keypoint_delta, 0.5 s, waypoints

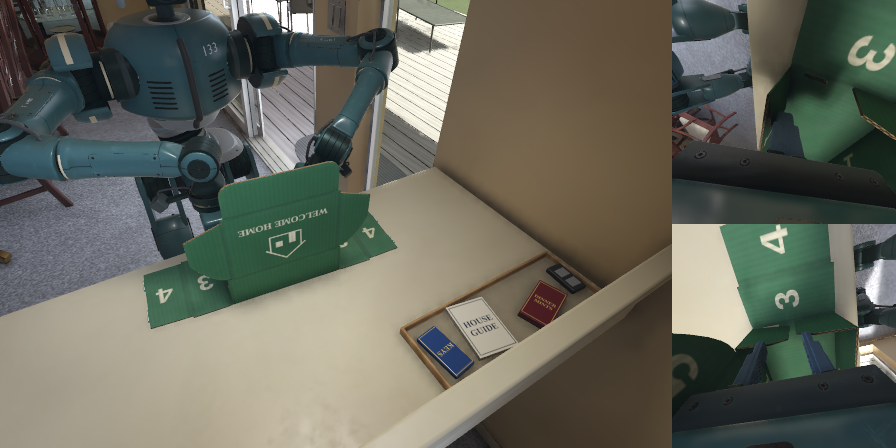R -208 566 543, 2 100 -6, -43 6 90, 50. L -76 588 680, -39 92 4, 42 22 -88, 0. Base. Camera 646, 2 66 75, 100 -3 0

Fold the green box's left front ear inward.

R500515497499500498496498506 L511450494518511457504498556 B500500500
